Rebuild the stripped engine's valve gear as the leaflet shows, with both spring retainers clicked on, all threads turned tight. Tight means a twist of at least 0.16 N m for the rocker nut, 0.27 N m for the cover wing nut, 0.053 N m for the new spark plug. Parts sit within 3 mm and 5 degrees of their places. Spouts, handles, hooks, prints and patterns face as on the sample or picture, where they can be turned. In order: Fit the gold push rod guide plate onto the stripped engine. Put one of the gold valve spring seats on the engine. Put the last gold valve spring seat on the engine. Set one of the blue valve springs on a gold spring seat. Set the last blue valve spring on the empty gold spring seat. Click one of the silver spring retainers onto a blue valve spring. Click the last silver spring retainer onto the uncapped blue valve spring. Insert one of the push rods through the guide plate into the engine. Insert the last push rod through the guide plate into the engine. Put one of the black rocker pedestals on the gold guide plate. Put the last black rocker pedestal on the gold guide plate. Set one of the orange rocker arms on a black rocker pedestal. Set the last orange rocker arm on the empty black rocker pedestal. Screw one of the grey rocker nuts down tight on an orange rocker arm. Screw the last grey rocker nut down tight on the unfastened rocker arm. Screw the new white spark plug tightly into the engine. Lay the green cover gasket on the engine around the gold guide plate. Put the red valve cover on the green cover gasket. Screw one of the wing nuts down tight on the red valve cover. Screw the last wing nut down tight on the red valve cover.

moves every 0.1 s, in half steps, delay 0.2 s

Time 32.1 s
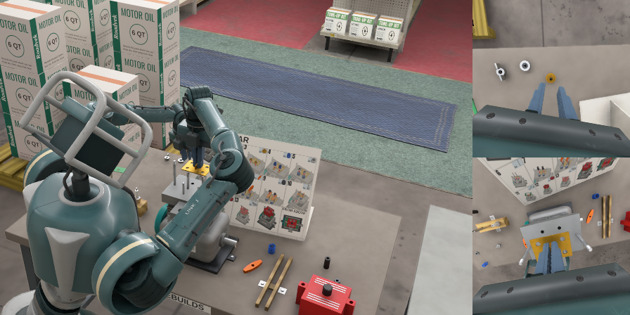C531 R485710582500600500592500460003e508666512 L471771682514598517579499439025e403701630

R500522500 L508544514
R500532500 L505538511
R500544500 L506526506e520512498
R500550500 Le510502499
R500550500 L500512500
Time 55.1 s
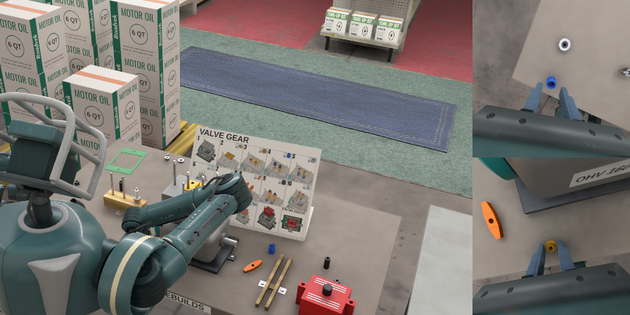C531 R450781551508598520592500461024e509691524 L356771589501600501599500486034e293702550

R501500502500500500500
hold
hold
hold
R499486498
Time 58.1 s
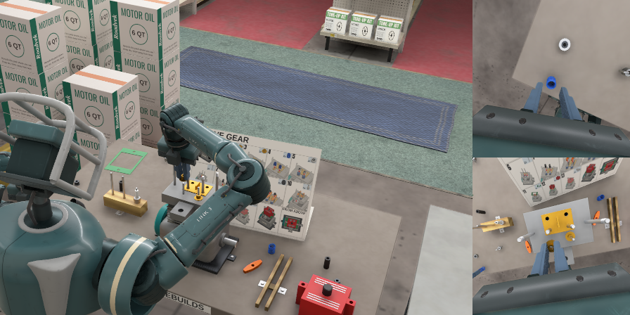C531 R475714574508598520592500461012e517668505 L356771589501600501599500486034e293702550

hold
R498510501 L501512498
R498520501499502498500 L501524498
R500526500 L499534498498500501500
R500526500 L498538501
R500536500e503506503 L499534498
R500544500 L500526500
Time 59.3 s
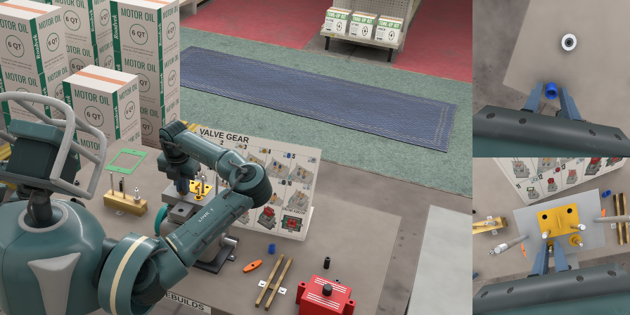C531 R475727574509598520592499460012e519672506 L357781589500600500599500486034e295702552

R500502500498500501510 L501500502500500500466
R500502500498500501509
R500500500 L500500500
hold
hold
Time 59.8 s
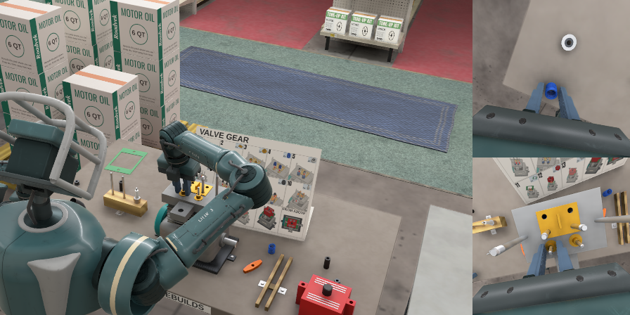C531 R475728574509598519592499460021e519672507 L357781589500600500599500486022e295702552

hold
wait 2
R500486500 L502484499
R500468500 L506468500
R502446501500504500500 L524450496
R511432503501510502500 L545438492
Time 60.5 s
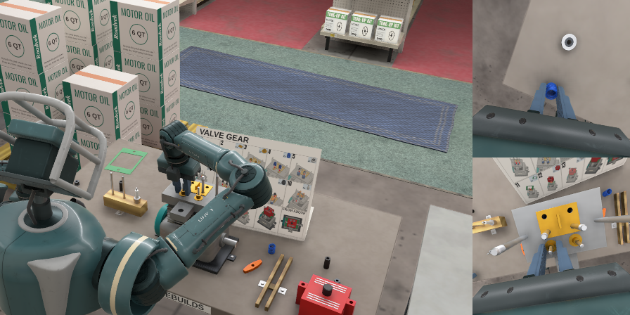C531 R475726574509598519592499460021e519671506 L357779589501600500599500486021e294702552

R531420508500522506500 L567428488
R554418510498530507500 L579426487
R571430512498532507500e499480482 L586426488
R582450511498532507513 L588426489
R589472509498532507500 L590428487
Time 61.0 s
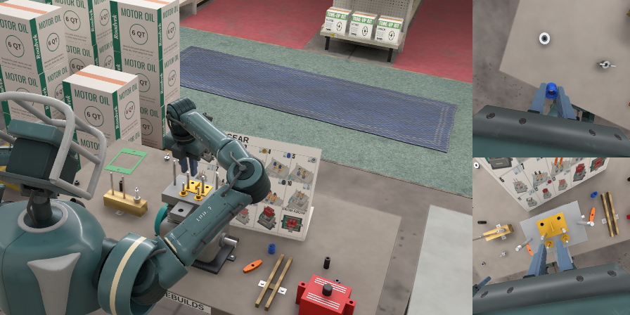C531 R483707575508598516584502445021e517665503 L372761586500600501599500486021e303695562

R595494508500532506500 L592432488
R599520505499532504500 L592434488
R598540501497534505500 L592434488
R593558500498534507500 L594436487e586450529
R586572498498536507500e524532488 L596440489e591450523
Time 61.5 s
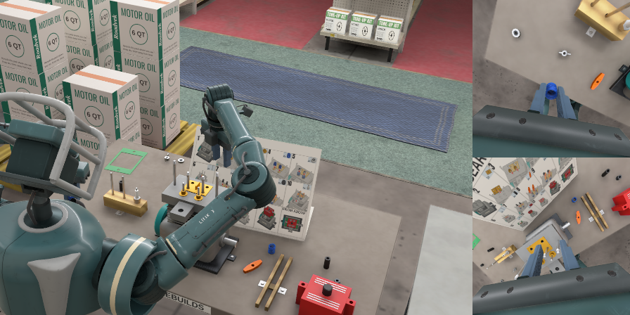C531 R507704577506599513564506423034e522669499 L396743583500600500599500486021e323683574

R578582496497536505500 L598440488e593454517
R571586496497534505500 L598442488
R565594495497534505500 L598444488
R559598495497534503500 L598446488
R550602495497534503500 L601448490502500499500
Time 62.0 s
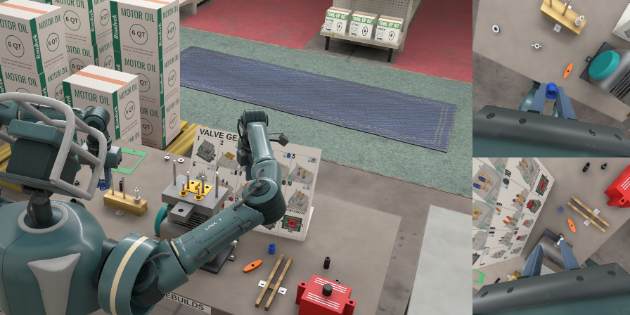C531 R528724576503600508536506407034e528679497 L421727579500600500599500486021e348672579

R544604494497534503500 L603452489e601472483
R540608496495534503500 L605456489e603474477
R532606496497534505500 L607458488e606482472
R522598496497530503500 L609466490e609492465
R514584496497526503500 L607474490
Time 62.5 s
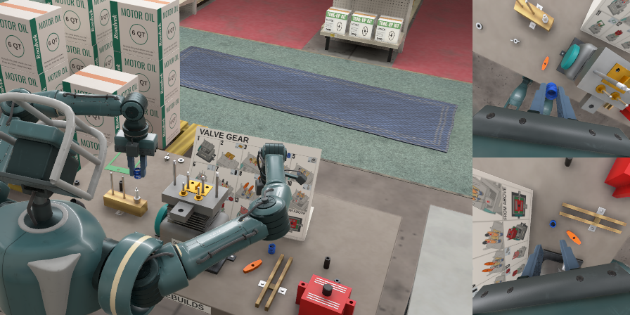C531 R541752575502600503505503400034e531691500 L448714576500600500599500486021e376665574

R506562498498518501500 L595488491
R504542499500512500500 L579502493
R502524499500506500500 L553516496
R500512500500504500500 L531524498
L513520501
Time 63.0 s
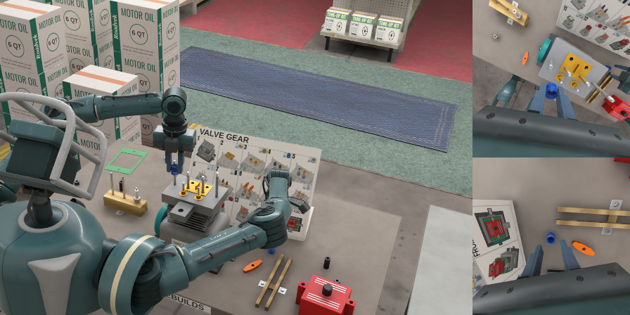C531 R544769574500600501487501401034e530699502 L472710573500600500599500486021e400668565

L504512501
R500500500
hold
hold
hold
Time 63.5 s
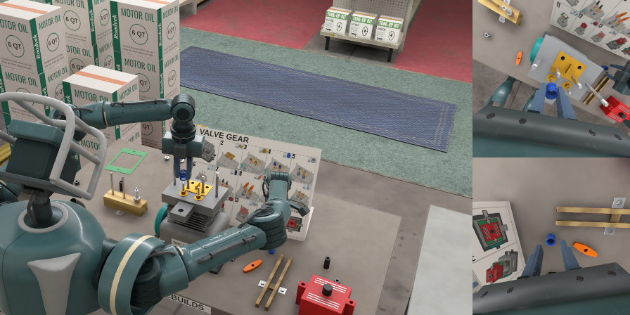C531 R543770574500600501486501401034e530699502 L475714573500600500599500486021e401670564

hold
R500512500 L498510501502500499500
R499524502499500502500 L498522501504500499500
R499536502 L500534500
R499538502 L502538499e496508507
R500534500 L500534500
R500526500 L500526500
